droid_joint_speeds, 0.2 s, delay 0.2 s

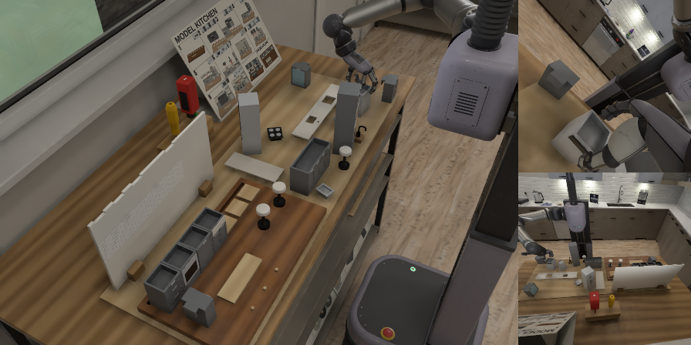R joints 90 58 76 101 -64 -100 -129, 371 -205 106, 0 0 -100, -99 15 0, 68, tips 12 -1 104, 20 80 105, 5 80 105, -8 34 55. Torso joints 827. Base. Camera -8 1067 993, 37 -62 -69, -88 -48 -4

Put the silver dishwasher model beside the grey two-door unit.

[-0.01, -0.01, -0.01, -0.01, -0.01, 0.02, -0.01, 0.16, 0.000, 0.000, 0.000, 0.000, 0.000, 0.000, 0.000, 0.000, 0.000, 0.000, 0.000, 0.000, 0.000, 0.000, 0.000, 0.00]
